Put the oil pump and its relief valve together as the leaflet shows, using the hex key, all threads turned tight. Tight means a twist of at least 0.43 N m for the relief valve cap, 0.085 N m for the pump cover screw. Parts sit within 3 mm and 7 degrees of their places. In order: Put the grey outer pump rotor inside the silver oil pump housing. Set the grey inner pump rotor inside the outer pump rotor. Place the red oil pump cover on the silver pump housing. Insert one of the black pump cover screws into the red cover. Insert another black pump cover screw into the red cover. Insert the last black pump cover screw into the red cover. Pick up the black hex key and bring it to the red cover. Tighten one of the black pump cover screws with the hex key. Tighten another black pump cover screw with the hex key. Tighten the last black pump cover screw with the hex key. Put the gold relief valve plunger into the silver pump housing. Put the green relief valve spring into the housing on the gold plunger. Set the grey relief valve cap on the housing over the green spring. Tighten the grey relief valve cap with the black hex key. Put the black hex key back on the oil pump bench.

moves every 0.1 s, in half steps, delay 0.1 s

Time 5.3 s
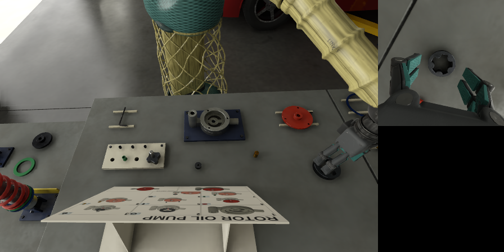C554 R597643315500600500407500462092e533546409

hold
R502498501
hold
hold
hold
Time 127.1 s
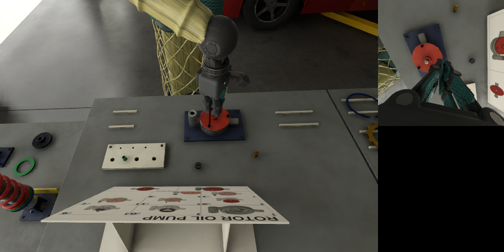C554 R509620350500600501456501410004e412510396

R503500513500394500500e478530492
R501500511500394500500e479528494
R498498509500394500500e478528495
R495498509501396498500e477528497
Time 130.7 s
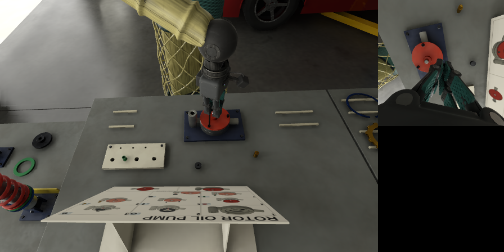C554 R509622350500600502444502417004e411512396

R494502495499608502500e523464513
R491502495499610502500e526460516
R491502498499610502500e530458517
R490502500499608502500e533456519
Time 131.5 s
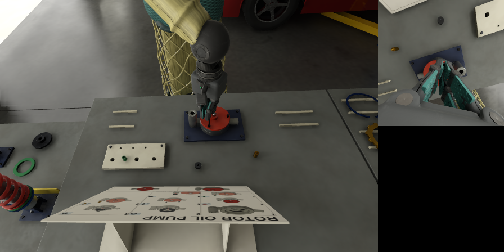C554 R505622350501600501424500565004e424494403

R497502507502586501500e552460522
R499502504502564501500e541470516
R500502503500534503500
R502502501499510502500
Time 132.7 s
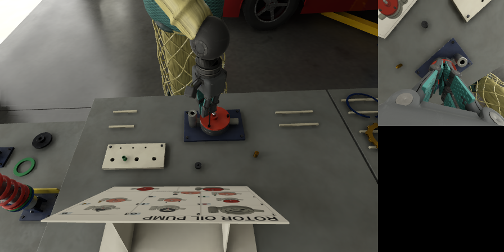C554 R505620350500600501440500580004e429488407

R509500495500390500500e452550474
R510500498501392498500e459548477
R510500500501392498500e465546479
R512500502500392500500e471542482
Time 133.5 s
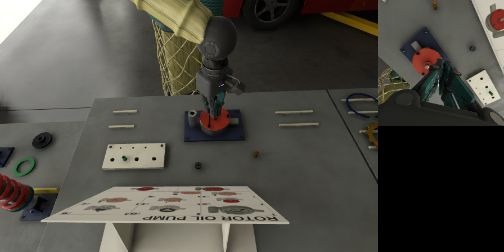C554 R508620350500600501427500432004e413508397

R505500509500394500500e480532489
R505500509501394498500e479532491
R501500511501392498500e479530494
R500500510500394500500e478528495
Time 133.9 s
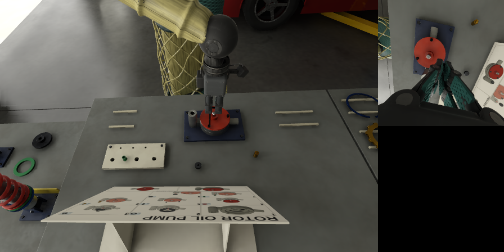C554 R510620352500600501500501400004e408515395

R497500510500398500500e481528495
R495500509500398500500e480526496
R495498509500396500500e480526496
R495500506500396500500e481524498
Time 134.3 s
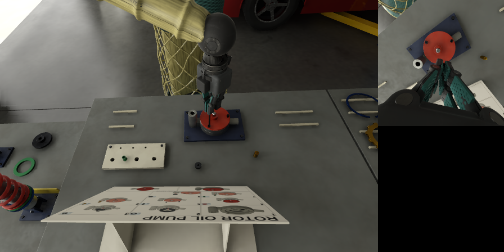C554 R508620354500600501572500430004e404521394

R492500504500398500500e480522499
R492500504501398498500e480522499
R493500502500400500500e483522499
R493498499500400500500
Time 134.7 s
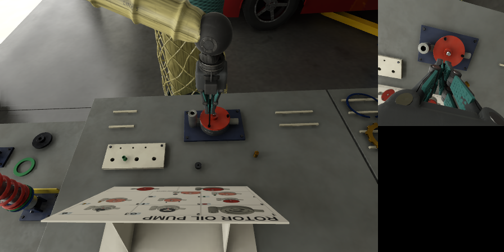C554 R507620354500600501600500492004e400526394

R493500497500402500500e486520499
R494500498500408500500e488518498
R494500498500424500500
R498498496500444500500
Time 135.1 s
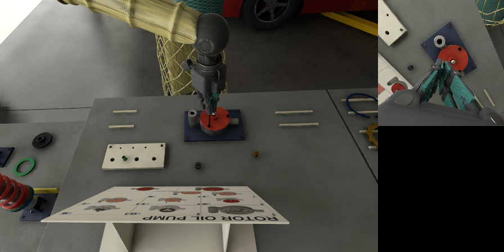C554 R505621354500600501574499567004e397530393

R501498498500472500500
hold
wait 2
R500500500
R500502500500502500500
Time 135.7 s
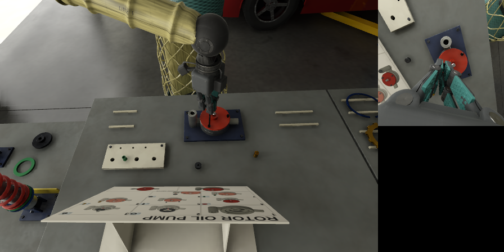C554 R505620353500600501561499579004e396531393

R502504501500504500500
R502506501500504500500
R502506501
R500506503500504500500e498506499
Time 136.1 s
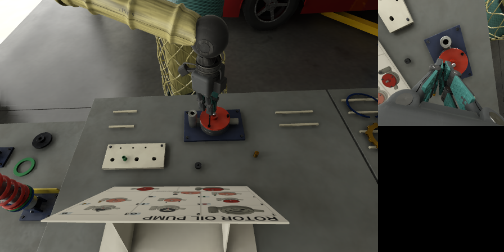C554 R505621353500600501563499578004e397531393

R502506504500524500500e498506499
R503504505500546500500
R506502505500570500500
R508502506502590501500e511486499
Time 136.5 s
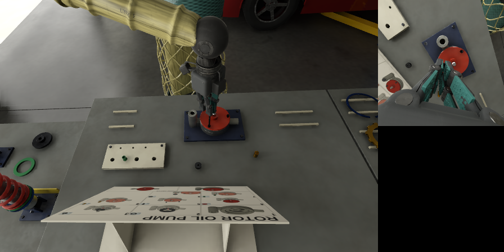C554 R505622354501600501576499565004e397531393

R509502505502598501500e511488499
R509502502501600498500e516484500
R510502500501600498500e517480501
R511502499500600500500e518480500
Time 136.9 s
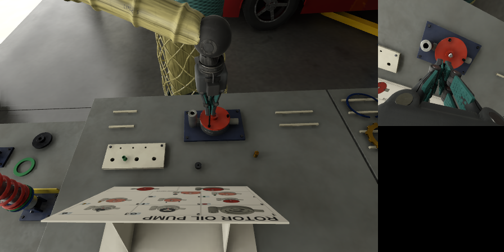C554 R507622354500600500600500499004e399527393

R510502498502598501500e518480500
R509502495501600498500e517480501
R507502495500602500500e519478502
R505502494500604500500e519478502
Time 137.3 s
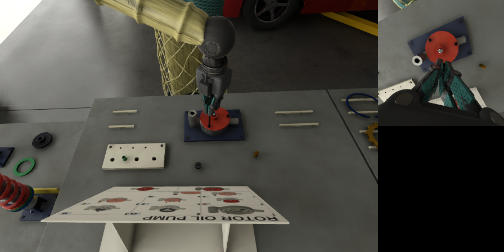C554 R509622353500600501571501429004e404522393

R505502491500604500500e517476504
R503502490500606500500e519474505
R500502490500604500500e519474505
R499502492499604502500e518472507
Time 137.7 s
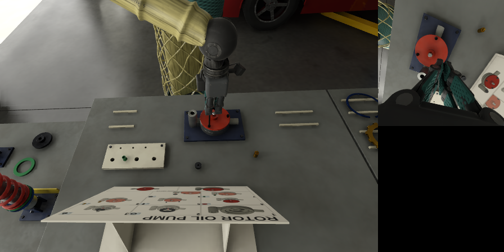C554 R509622352500600501508501400004e408517394

R498502493499604502500
R495502493499604502500e520468511
R492502494499608502500e520468511
R491502495500610500500e520464514
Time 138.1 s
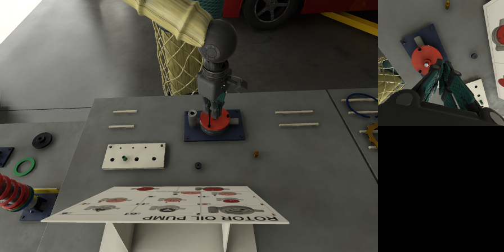C554 R509622350500600501427501432004e412510396

R491502498500608500500e524462515
R490502500499608502500e527460517
R492502501499608502500e535456518
R492502504499610502500
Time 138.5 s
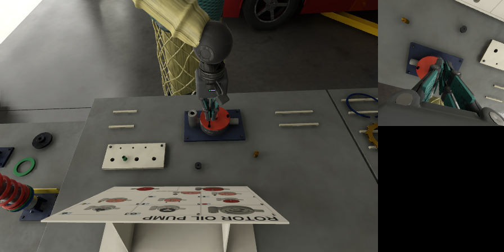C554 R506622349501600501400501509004e417502399

R492502507500610503500e544452522
R494502508500610503500e545456524
R495502509500610500500e554452526
R498502509500606500500e563450528
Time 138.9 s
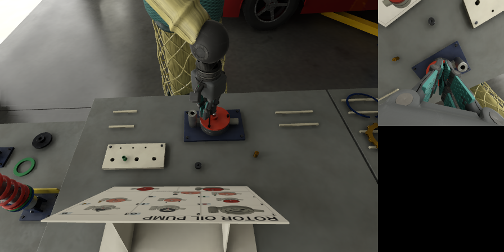C554 R505622350501600501441500581004e426492404

R500502510500602503500e568454527
R501500508500586503500e562464525
R502502507500568503500e567466526
R502502504500548503500e572468525
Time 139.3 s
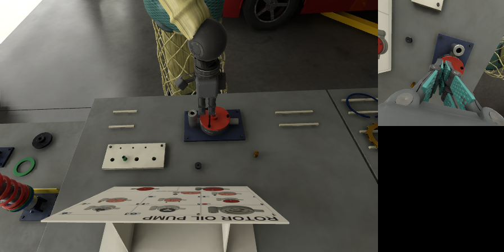C554 R504622352501600501511499599004e438482410

R503502503500532503500e568474521
hold
R502500501499506502500
hold
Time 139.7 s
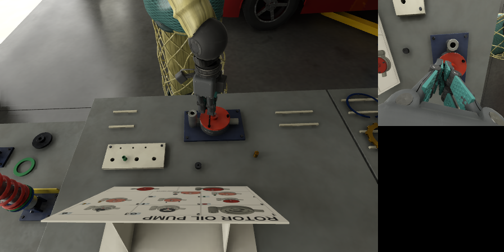C554 R504622353501600501536499593004e449477414

hold
R501500498500494503500
R501500498500484503500
R498496499500480500500
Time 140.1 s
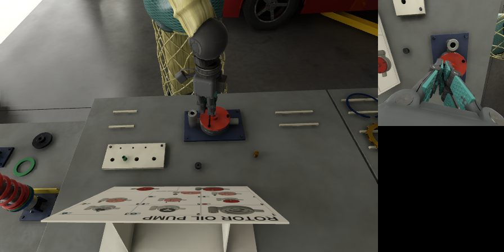C554 R504622352500600501535499594004e449477414

R498492499500476497500
R500486497500460500500
R501484496500440500500e453514488
R502482494500420500500e434526480
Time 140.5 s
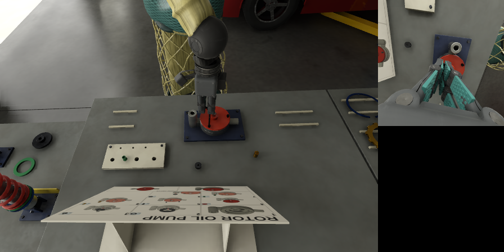C554 R504620352500600501513499599004e445478413

R501484493500406500500e429534476
R505486494500402500500e436540477
R514490496501400498500e445542476
R520494501500398500500e456542475
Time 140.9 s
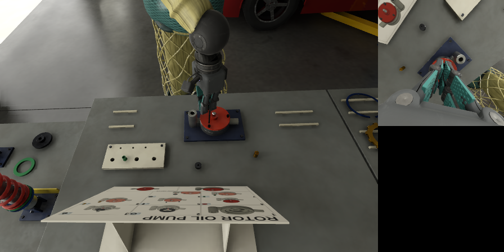C554 R505617351500600501448499585004e431485409

R523498503500398500500e465542474
R523500506500398500500e470542473
R525500507501398498500e473542476
R525502510501398498500e479540478
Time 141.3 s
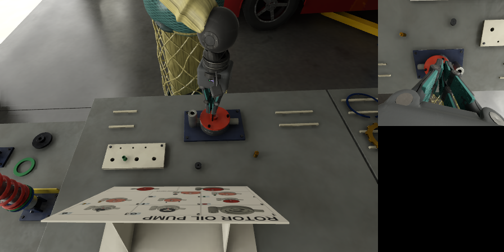C554 R509616351500600501405500532004e422494403

R524500512500398500500e482538481
R526500513500396500500e485536480
R524500515500396500500e487536481
R523500516500398500500e488532483
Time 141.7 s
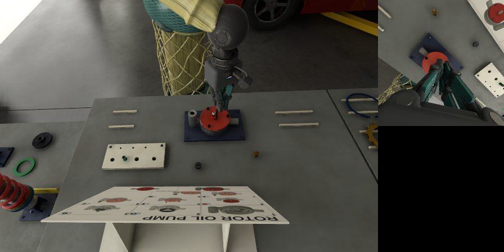C554 R515616353500600501415500447004e419503398

R520500516501398498500e489532486
R519500518501398498500e490530487
R518500519500398500500e490530487
R516498518500396500500e492526488
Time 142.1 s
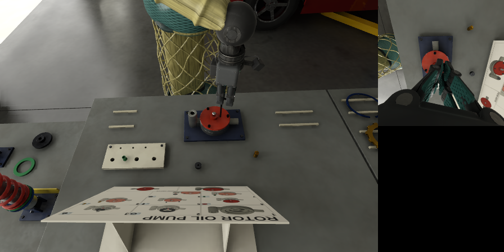C554 R519616356500600501469501405004e417510395

R515500517501398498500e492528488
R513500519501396498500e492528488
R512500517498396499500e492526491
R510500516500398500500e492526491
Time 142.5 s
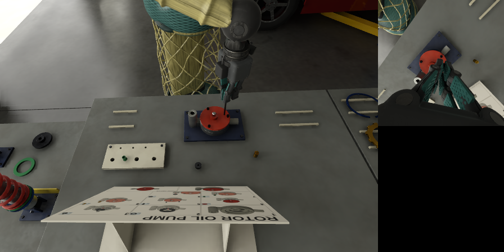C554 R522616361500600501555501416004e415516392

R509500515500398500500e492526491
R504502511501398498500e491524492
R501504506501400498500e491526492
R497506503500400500500
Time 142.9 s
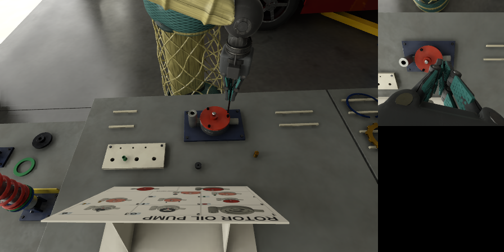C554 R524617364500600501598500480004e413522390

R494508501500400500500e485530493
R493508499500400500500e485532493
R493508497500402500500e487526494
R495506496500420500500e490518497
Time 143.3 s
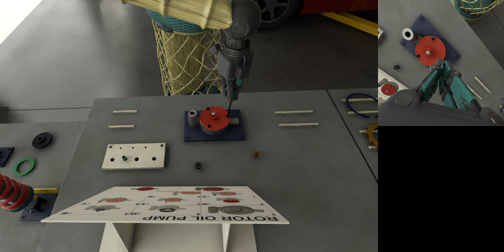C554 R523618364500600501589499546004e410528389

R497506497500442500500
R498502499500466500500
hold
hold
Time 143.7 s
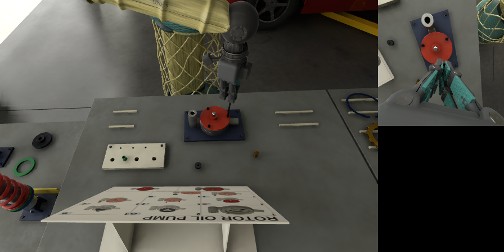C554 R522619363500600501551499586004e409531388

R502502501
hold
R502504501500502500500
R502506501500504500500
